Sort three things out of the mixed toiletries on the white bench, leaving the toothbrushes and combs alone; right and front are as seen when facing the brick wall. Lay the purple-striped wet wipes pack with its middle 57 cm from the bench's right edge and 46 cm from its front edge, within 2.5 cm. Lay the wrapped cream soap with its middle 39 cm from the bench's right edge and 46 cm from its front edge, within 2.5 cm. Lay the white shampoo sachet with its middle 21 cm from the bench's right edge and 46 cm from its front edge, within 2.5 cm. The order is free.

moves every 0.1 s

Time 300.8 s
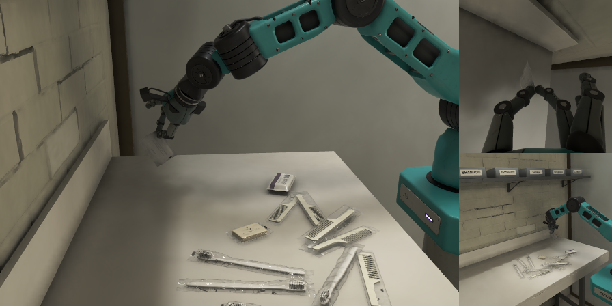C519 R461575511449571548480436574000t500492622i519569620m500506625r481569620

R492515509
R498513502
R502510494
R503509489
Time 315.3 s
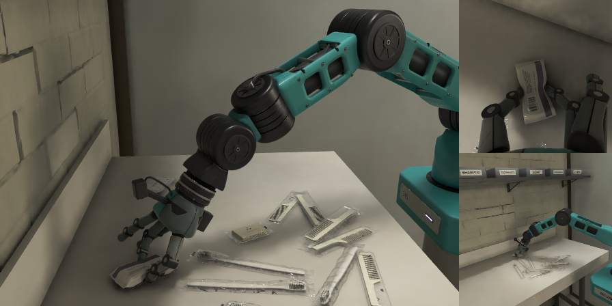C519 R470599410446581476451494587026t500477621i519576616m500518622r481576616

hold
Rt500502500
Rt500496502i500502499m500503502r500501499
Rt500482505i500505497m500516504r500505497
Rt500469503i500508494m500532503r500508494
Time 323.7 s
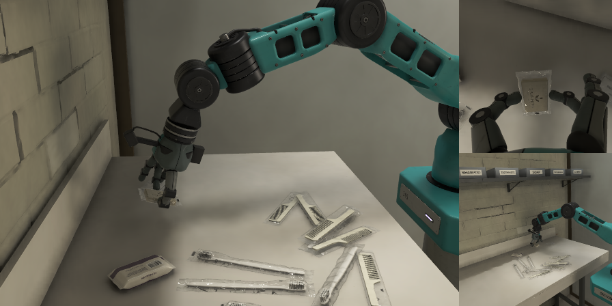C519 R467592454465594502470487595037t500473608i519573618m500525609r481577616

R488529503t500504499i500497502m500494498r500500499
R496522501t500502499i500498501m500497499
R499516500500500501500i500501500
R500513499r500497502
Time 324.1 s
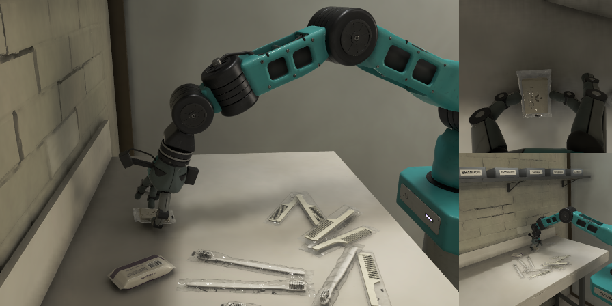C519 R464601455464593503473486595038t500473608i519572619m500526609r481577616

R501507499i500502499
hold
R500500500
hold
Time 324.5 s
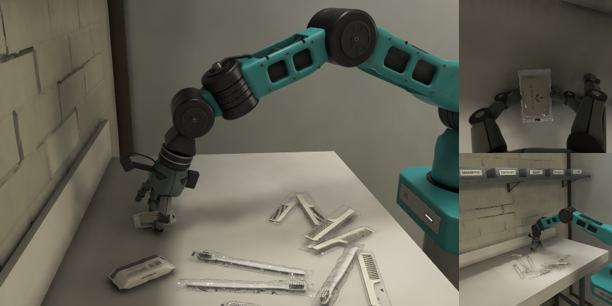C519 R465602454464593503473486595038t500473607i519573618m500526609r481574618

Rm500497499
Rt500501500m500499500
Rt500499500m500501500
hold
Rt500498500m500501500
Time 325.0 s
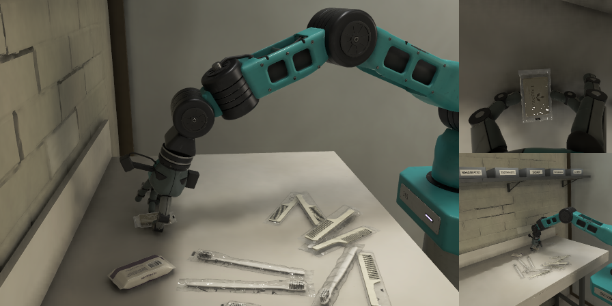C519 R465602454464593503473486595039t500473607i519573618m500527610r481573618

R500499500t500497500i500502499m500502500r500503498
Rt500494502i500507495m500505502r500507495
Rt500491506i500509493m500508505r500510493
Rt500489510i500509493m500511509r500509493
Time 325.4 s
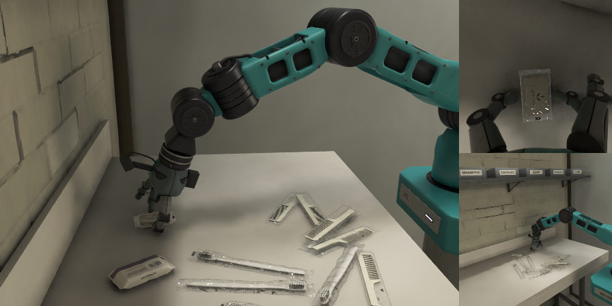C519 R465602454464593503473486595048t500468609i519578614m500531612r481579614

R500501500t500488512i500507495m500511511r500506495
Rt500482511m500510508
Rt500477508i500502498m500510504r500502498
Rt500476505
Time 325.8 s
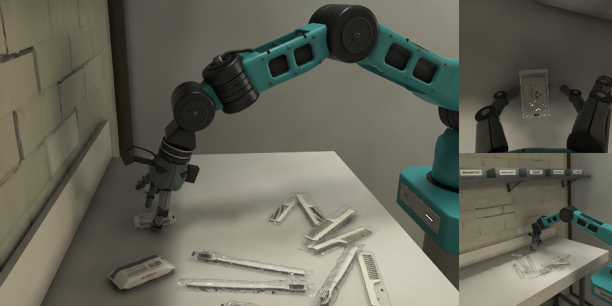C519 R464599455463593502473487595065t500465619i519586609m500546622r481585609

Rt500476502m500504501r500501499
Rt500477499
Rt500478496i500502498
Rt500478495i500502498
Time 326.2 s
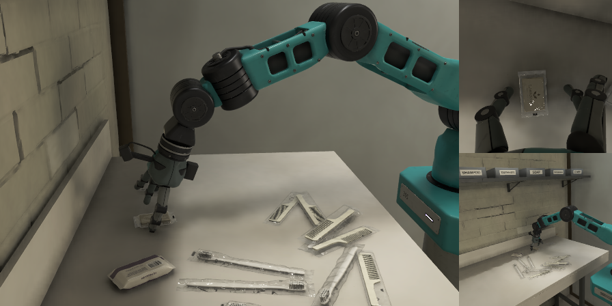C519 R464598455463593501473489596078t500457623i519582612m500550623r481586609

Rt500479495i500502498
R503512498t500482496i500502498
R503502498503500501500t500485497i500502498
R505490499501500502500t500490498
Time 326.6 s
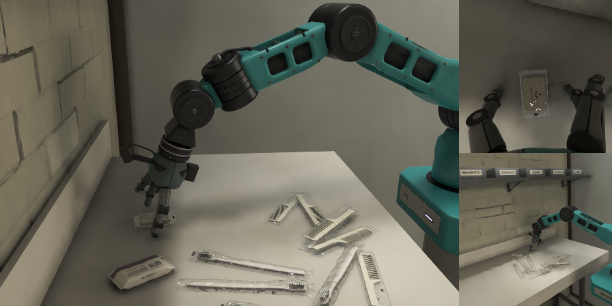C519 R465599455464593501473489596095t500440619i519581613m500550623r481586609

R513473504499500504500t500498500
R525462509497499505500t500509503i500504497
R536463511495499506500t500512503
R543468513494500506500t500511502
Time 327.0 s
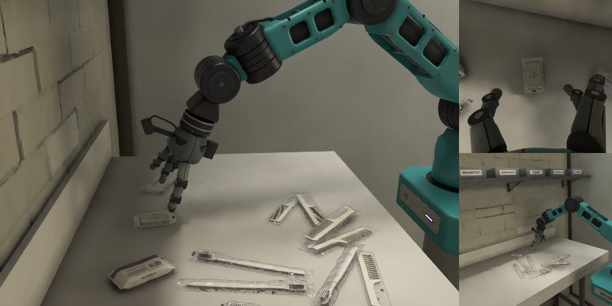C519 R474585457457590496473492596092t500442621i519582612m500550623r481586609

R547473514495500505500i500503497
R547476514495500504500i500503497
R545478513495499504500i500503497
R539481512495499504500
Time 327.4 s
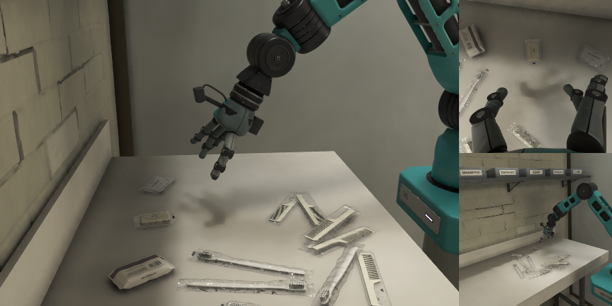C519 R494574463450586489473497596086t500449622i519583611m500550623r481586609

R529486509496500503500
R519491506
R509496503499500500500
R503499501
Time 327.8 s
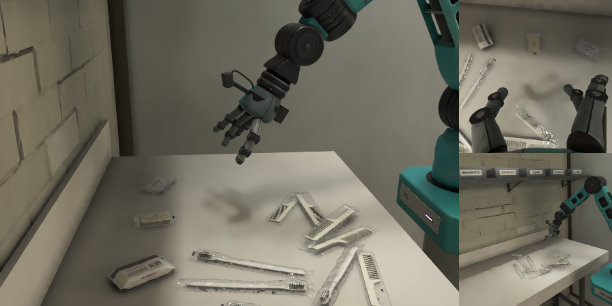C519 R503570466447584485473500596085t500449622i519583611m500550623r481586609

hold
hold
hold
hold
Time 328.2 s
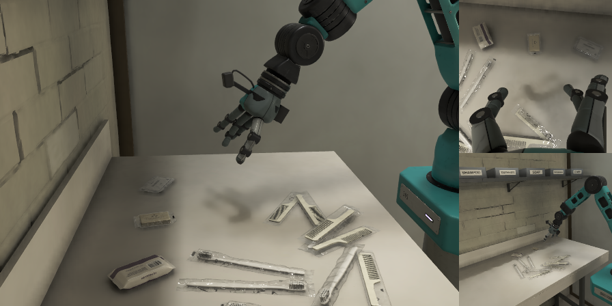C519 R503570466447584485473500596085t500449622i519583611m500550623r481586609

hold
hold
hold
hold
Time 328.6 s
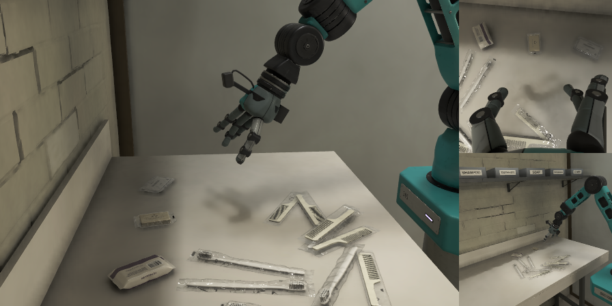C519 R503570466447584485473500596085t500449622i519583611m500550623r481586609

done
